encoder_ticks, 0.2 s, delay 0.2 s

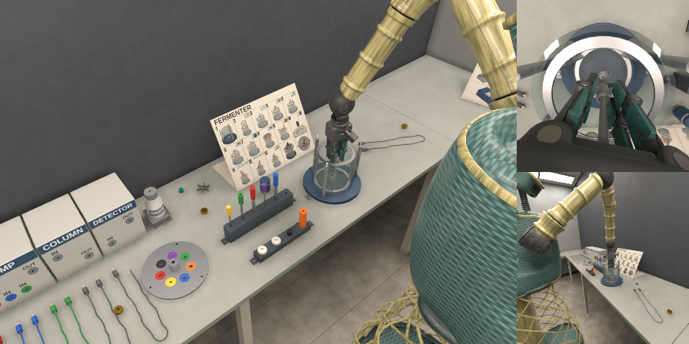R joints 134 13 17 120 -54 -27 77, 621 -157 149, 0 0 -100, 40 92 -1, 24. Torso joints 724. Base. Camera -48 782 1112, 56 -47 -68, -66 -75 -3
3572,2197,2245,3414,1435,1740,2929,24,724,0,0,2048

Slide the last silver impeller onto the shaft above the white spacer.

3621,2222,2263,3424,1469,1690,2898,24,724,0,0,2048
